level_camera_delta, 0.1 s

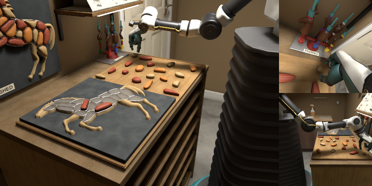R -30 409 1286, 0 100 0, -63 0 77, 23, tips 15 21 125, 15 74 126, 6 44 74, -10 40 66, -22 39 59. Base. Camera 471, -1 47 88, 100 1 0

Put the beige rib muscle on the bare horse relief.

R498507504501496500500t500500500i500500500m500500500r500500500l500500500 B500500500
